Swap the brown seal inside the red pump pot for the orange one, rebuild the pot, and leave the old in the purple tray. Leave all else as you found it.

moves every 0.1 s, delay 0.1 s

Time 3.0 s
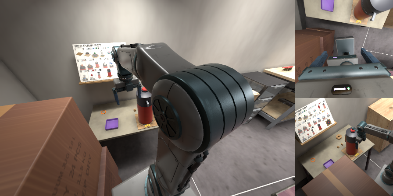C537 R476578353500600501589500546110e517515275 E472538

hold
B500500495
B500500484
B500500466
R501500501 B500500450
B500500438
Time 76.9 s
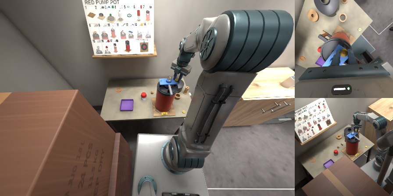C553 R552612375500600500584500446023e541515297 E502554

R500500500500440500500
R500500500500440500500
R500500499500441501500
R500500499500441501500
R500500500500441500500
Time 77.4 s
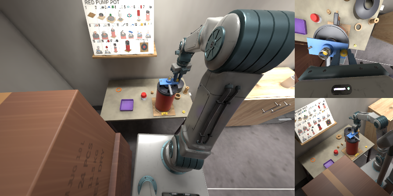C553 R552612375500600500587500549023e544515296 E502554

R500500500500441500500
R500500500500441500500
R500500500500441501500
R500500500500441501500
R500500499500441500500
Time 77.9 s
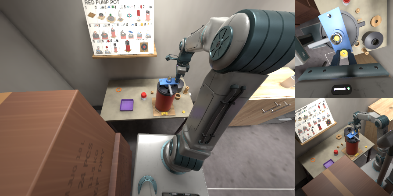C553 R552612375500600500499500600023e546515296 E502554

R500500500501441500500
R500500500501441500500
R500500500500441501500
R500500500500445501510
R500500500500465500507
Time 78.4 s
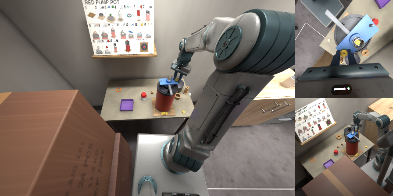C553 R552612375500600500413500549023e549515296 E502554

R500500499500486500500
hold
hold
hold
R500499501500504500500
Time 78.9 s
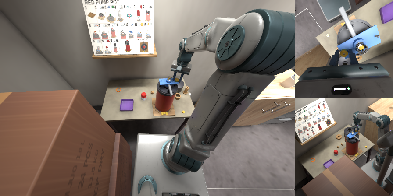C553 R552612375500600500407500537030e549515296 E502554

R500499501500524500500
R500500500500546500500
R500500500500557500500
R500500500500559499500
R500500500500559499500
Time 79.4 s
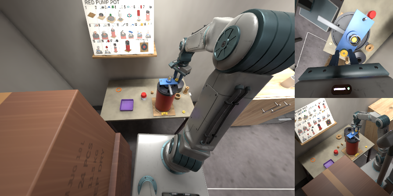C553 R552612375500600500459500591030e547515296 E502554

R499500500500559500500
R500500500500559500500
R501500500499559500500
R500500500499559500500
R500500500500559500500
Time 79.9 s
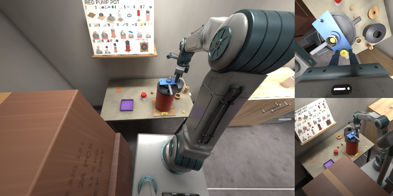C553 R552612375500600500561500580030e545515296 E502554

R500500500500559499500
R500500500500559499500
R500500500499559500500
R500500500500559500500
R500500500500559500500
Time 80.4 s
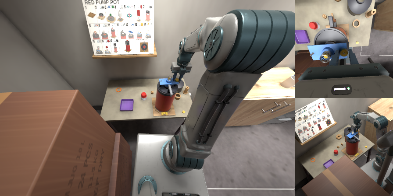C553 R552612375500600500599500485030e542515297 E502554

R500500499500559500500
R500500500500559500500
R500500500500559500500
R500500500499559500500
R500500500499559500500
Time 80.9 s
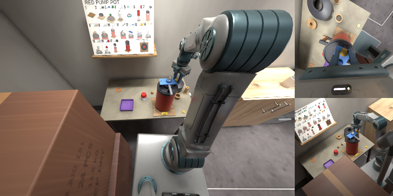C553 R552612375500600500534500406030e540515297 E502554

R500500500500559499500
R500500500500559499500
R500500500500559500500
R500500500500559500500
R500500500500559499500
